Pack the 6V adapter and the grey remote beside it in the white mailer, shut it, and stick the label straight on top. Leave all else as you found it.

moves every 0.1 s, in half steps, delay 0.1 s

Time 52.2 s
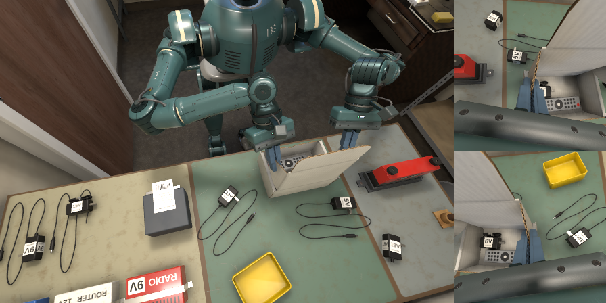C563 R536631301525579444409499458003e453614333 L587631313500579438400501502003e636625390

R512506510498532498500 L485506505498470502500
R509510516494528497500e531486499 L484512511494474501500
R504518523491516496500e506482501 L486520520492484501500
R499526526489504496500e494496501 L489526524490496500500
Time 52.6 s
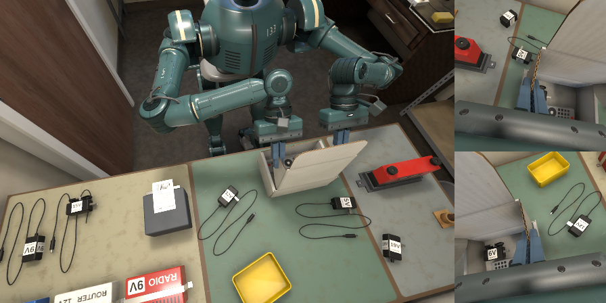C563 R538632303512576437402501482003e460612332 L584631314515576437403500478003e632625385

R499530526488498498500 L491530525488502500500
R500534524488498500500 L492534523488502500500
R500538520488496500500 L492538521488502500500
R499538518488496498500e496504501 L493538517488504500500
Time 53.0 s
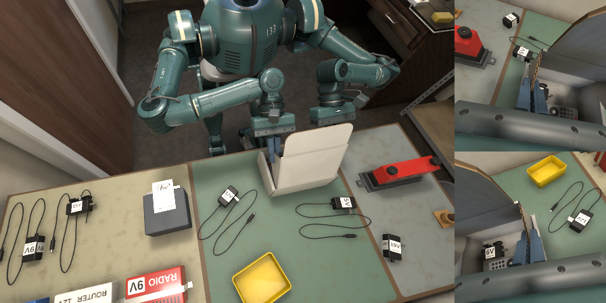C563 R537638309513566426401503485003e459612332 L583637320519566427403499474003e635629389

R502534513490498498500e498496500 L494534513492504501500
R502526509494498501500e502494500 L495526507496504501504e505520515
R503518505 L497518504500504502500
hold
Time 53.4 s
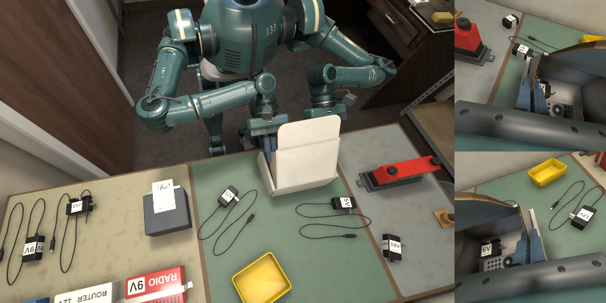C563 R536642312515560421401504484003e457612332 L582642322519560422403498475003e637634394

hold
hold
L498506500
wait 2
R500500500500500500500
hold
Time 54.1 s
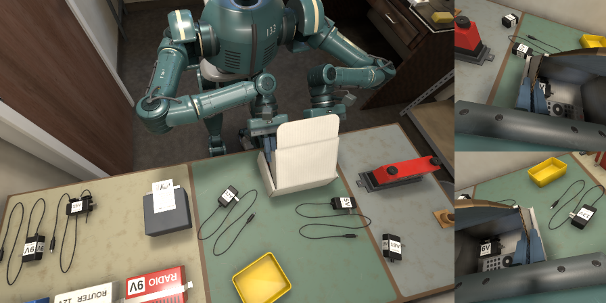C563 R536643312515560421401504484003e457612332 L582642322518559422403498476003e637635394

hold
hold
R500500500500500500500
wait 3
R500500500500500500514
hold
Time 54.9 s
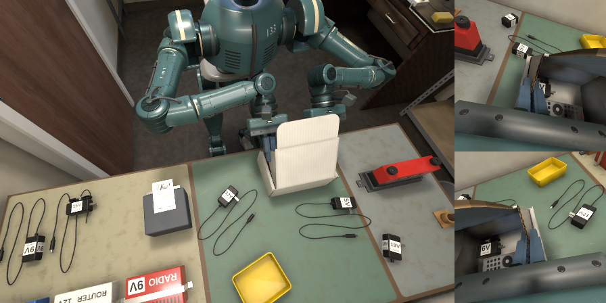C563 R536643312515560421401504484003e457613332 L582642322518559422403498476003e637635394

hold
hold
R499498504500500502500
R498484522501498504500e506462503
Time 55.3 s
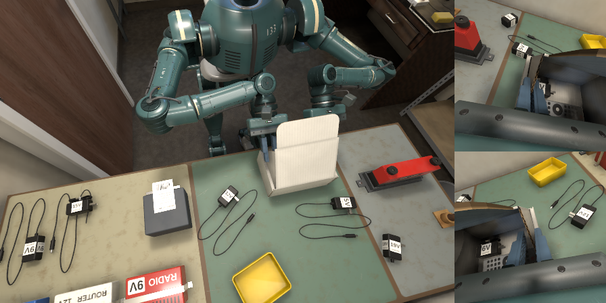C563 R536643313515560421401504484017e457613332 L582642322518560422403498476003e637635394

R495472540504498501500e501438506
R489472537512498492500e480450509
R485478524521498486500e460480507
R484486511528498481500e448504507
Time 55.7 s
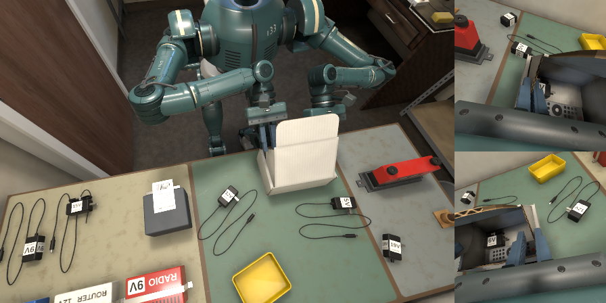C563 R535637320519564425402508483017e456603334 L582643322517560422403497477003e637635394

R487494502530496479500
R488496498529496477500
R488494498529496477500e445532510
R488494500531496477500e449536511
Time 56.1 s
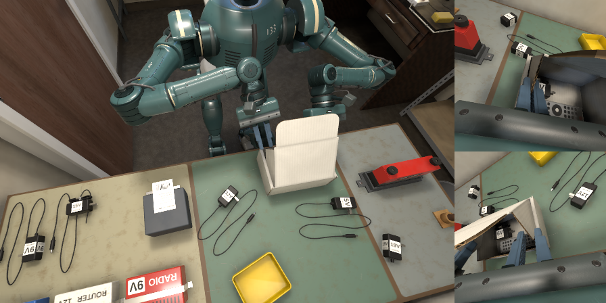C563 R532636320532574441405528484017e444606335 L582643322517560422403497476003e637635394

R488492498531496477500
R488492500528496479500
R488492500528496479500
R490492500529496477500
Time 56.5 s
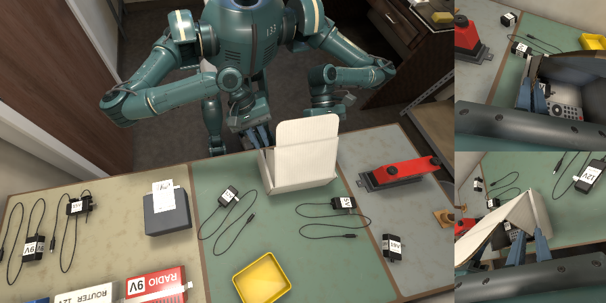C563 R529634320547579460412547490017e433613338 L582643322517560422403497476003e637635394

R492492499529496477500
R492490499529496477500
R494490501529496477500
R494490501530496479500
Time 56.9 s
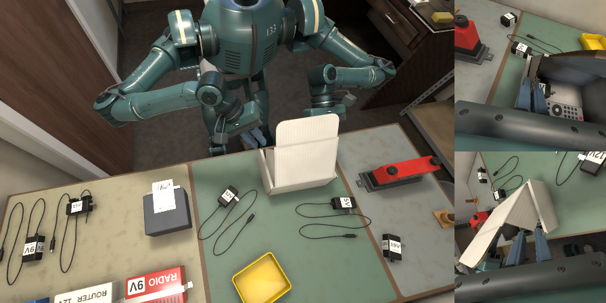C563 R527632320560576476421562498017e426618342 L582643322517560422403497476003e637635394

R496490499530496479500
R498488500529496477500
R498488500529496477500
R498488498528496479500
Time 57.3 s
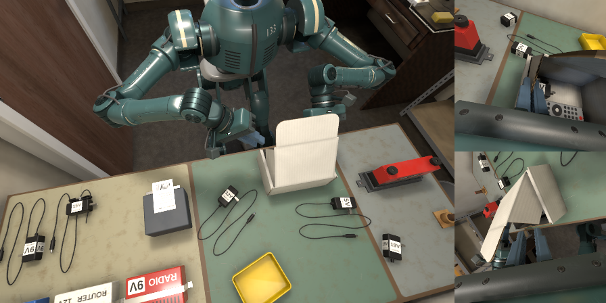C563 R526629320575566497435575513017e422624345 L582643322517560422403497476003e637635394

R500488498528496479500
R500488500529496477500
R500488498531496477500
R502488498531496477500
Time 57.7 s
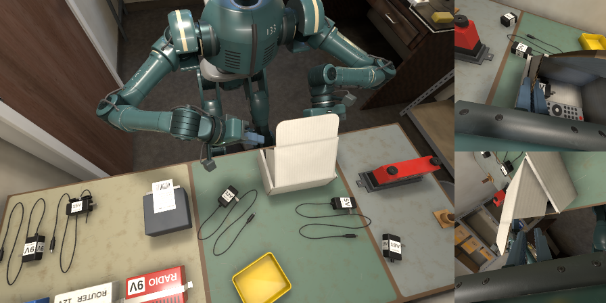C563 R526626320584553511446580527017e420629346 L582643322517560422403497476003e637635394

R504486499529496477500
R505486497529496477500
R507486497528496479500
R505486497528496479500
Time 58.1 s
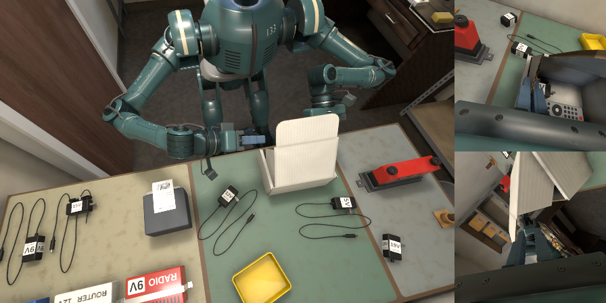C563 R526624319591534523459580544017e421635347 L582643322517560422403497476003e637635394

R505486497529496477500
R505486495529496477500
R505486495529496477500
R505486497531496477500
